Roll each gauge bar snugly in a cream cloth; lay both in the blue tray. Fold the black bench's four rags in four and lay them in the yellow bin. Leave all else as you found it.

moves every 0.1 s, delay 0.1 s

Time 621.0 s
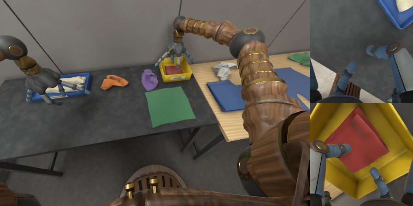C554 R539647448501600495484505599072t500454679i646500658m500546679r354500658e588560360 L373628352500600499484501599040t500530679i646500658m500470679r354500657e331542257 E490554

R501498500502500501500
hold
hold
R501495499
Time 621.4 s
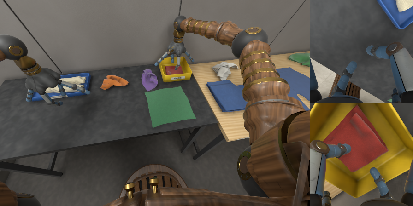C554 R539647449501600497484503599072t500454679i646500658m500546679r354500658e589560360 L373628352500600499484501599040t500530679i646500658m500470679r354500657e331542257 E490554

R501490500
R501484500501500500500e496492501
R500480499502500500500e499489500
R501478497502499501500e503488498
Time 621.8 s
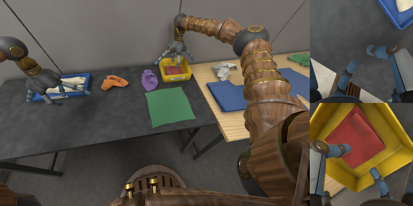C554 R539643449501600498484502599072t500454679i646500658m500546679r354500658e589559360 L373630351500600499484501599040t500530679i646500658m500470679r354500657e331543257 E490554

R503479493502499501500
R504480488501497500500
R504483484500495500500
R505485482500495500500
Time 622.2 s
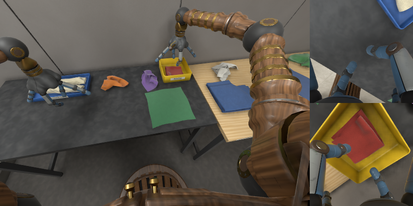C554 R540635446500600500480500598072t500454679i646500658m500546679r354500658e595552358 L373630351500600499484501599040t500530679i646500658m500470679r354500657e331542258 E490554

R505485481499495501500
R505486480499494501500
R505487480499495500500e511490493
R504488483499496500500e508490494
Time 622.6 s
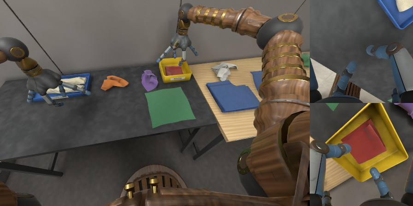C554 R542629437500600500472500596072t500454679i646500658m500546679r354500658e603548354 L373630352500600499484501599040t500530679i646500658m500470679r354500657e331542258 E490554

R503490486499496500500
R504493490
R502495493500498500500
hold
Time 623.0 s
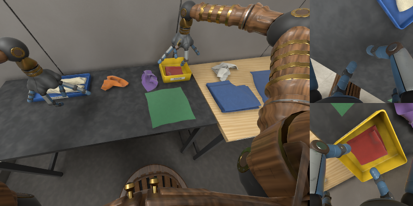C554 R543625432500600500467500594072t500454679i646500658m500546679r354500658e608543350 L373630352500600499484501599040t500530679i646500658m500470679r354500657e331542258 E490554

R501499498
hold
hold
R502500495t500503500m500496500 L508499500t500503500m500497500
R504501490t500505500m500494500 L517499500t500508500m500491500
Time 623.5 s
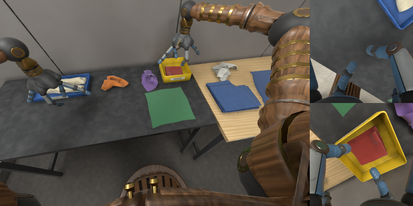C554 R543625432500600500467500594071t500454679i646500658m500545679r354500658e608543350 L374630352500600499484501599040t500530679i646500658m500470679r354500657e331542258 E490554

R506501486 L526499501500499500500t500509500m500490500
R507502482m500496499 L533500502
R508503479t500506498i497500503m500490497r504500503e512499493 L537500502500499500500
R507503478499499501500t500501500i500500499m501500500r500500499e513497491 L539500502
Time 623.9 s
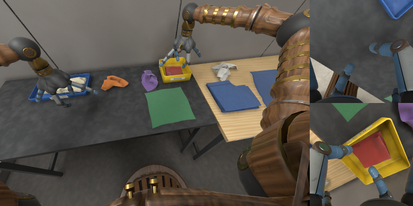C554 R545626424501600500467500594058t500460678i645500658m500538678r355500658e615542346 L388630353500600499482501598059t500539679i646500658m500460679r354500657e333541266 E490554

R507503477i501500499m500502501r499500499 L540500502501499500500
R508503477i502500498 L539500503
R508502478 L539500503500499499500
R508502478m500501500 L539501502
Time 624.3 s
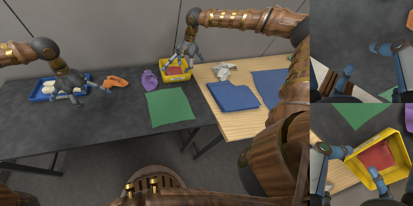C554 R548628415500600500466500594059t500460679i646500657m500539679r354500657e620541342 L403630354499600500481500598060t500539679i646500658m500460679r354500657e336540274 E490554

R507503477500499500500e511497491 L540501502500499500500
R507503477e510496491 L540500502500499500500
R507503478e509498492 L539500503
R506504478 L538501503500499499500
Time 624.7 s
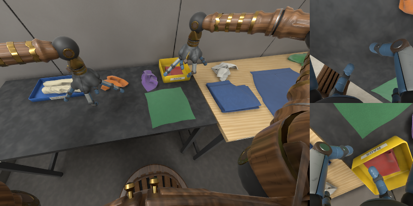C554 R551629406500600501465499594060t500460679i646500657m500540679r354500657e626539337 L420631355499600500479500598060t500539679i646500658m500460679r354500657e342540287 E490554

R505504477 L539501502
R504505477 L539500502500499500500
R504506477 L539500502
R502506477e507502494 L539500503501499499500
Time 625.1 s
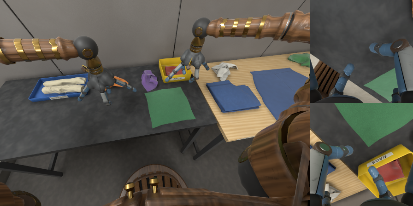C554 R553632395500600501465499594060t500460679i646500657m500540679r354500657e633539331 L440632357499600499478501597060t500539679i646500658m500460679r354500657e354540303 E490554

R501507478e505500495 L539500503501499499500
R500508478e504501496 L538501502500499500500
R500508478 L538502501500499500500
R499508478 L538503500500499499500
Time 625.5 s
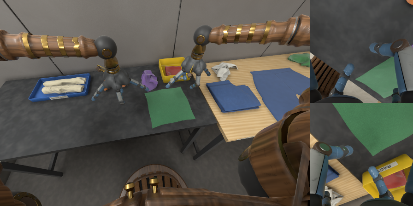C554 R553635386500600500465500594060t500460679i646500657m500540679r354500657e635538328 L455632358499600499476500597060t500539679i646500658m500460679r354500657e362540313 E490554

R499509478 L538506499500498499500
R499509478 L537508498501497500500e528511524
R499509478 L537510497501496500500e529511523
R499509479 L537511495500496499500e529510521
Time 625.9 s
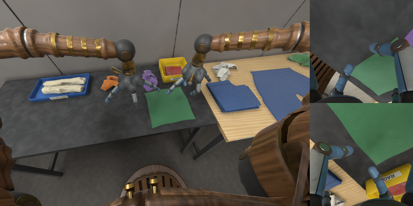C554 R553640377500600500465500594060t500460679i646500657m500540679r354500657e638540325 L472635358499600500472500596060t500539679i646500658m500460679r354500657e375542324 E490554

R499512482 L536511495500496499500e531510520
R499516486 L534513496501496500500e529510518
R499519491 L530519497501497500500e526514516
R499520495 L524524496500498499500
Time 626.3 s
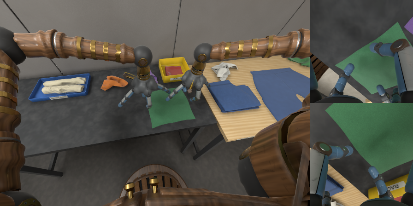C554 R553646370500600500465500594060t500460679i646500657m500540679r354500657e640542324 L488642357499600500466500594060t500539679i646500658m500460679r354500657e389546333 E490554

R499518497e497511506 L513525498
R499515499 L503524498
R499510499 L499519498
R499506498 L499512498
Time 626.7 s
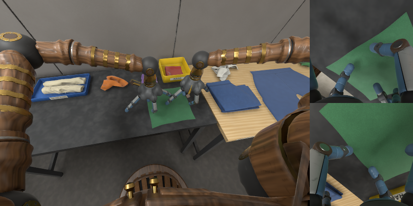C554 R552655370500600500465500594060t500460679i646500657m500540679r354500657e639547325 L493654356499600499465501594060t500539679i646500658m500460679r354500657e395554337 E490554

R499502499 L499505499
R499500499 L499501499
hold
hold
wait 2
